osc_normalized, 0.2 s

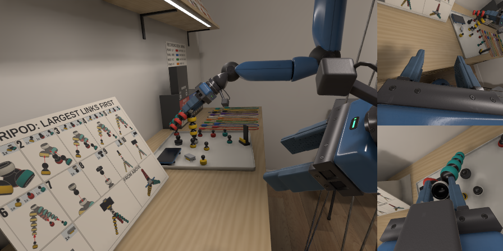R 559 -318 985, 79 -6 -61, -36 -84 -39, 33. L 450 304 1024, 44 -75 -50, -62 -65 43, 60. Base. Camera 589 592 1167, -3 -96 -26, -100 5 -8

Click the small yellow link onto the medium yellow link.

[0.003, 0.000, -0.005, -0.015, -0.034, 0.000, 1.00, 0.000, 0.000, 0.000, 0.000, 0.000, 0.000, -0.27, 0.000, 0.000, 0.000]
